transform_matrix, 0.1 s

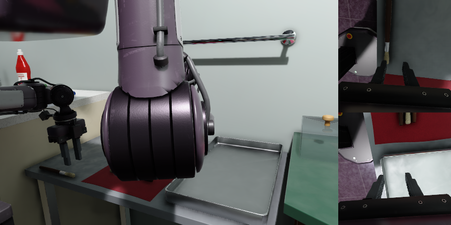R 323 -150 832, 0 0 -100, 100 -3 0, 46. L 309 229 774, 0 -5 -100, 100 -1 0, 34. Base. Camera -218 -392 1104, 86 44 -25, 44 -90 -4
right matrix: 0.031 1.000 0.001 0.323 1.000 -0.031 0.002 -0.150 0.002 0.001 -1.000 0.832; gripper: 0.046
left matrix: 0.014 1.000 0.001 0.309 0.999 -0.014 -0.049 0.229 -0.049 0.001 -0.999 0.774; gripper: 0.034
base: 0.000 0.000 0.000

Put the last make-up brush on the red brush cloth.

right matrix: 0.031 1.000 0.001 0.323 1.000 -0.031 0.002 -0.151 0.002 0.001 -1.000 0.832
left matrix: 0.011 1.000 -0.002 0.297 1.000 -0.011 -0.023 0.258 -0.023 -0.002 -1.000 0.772
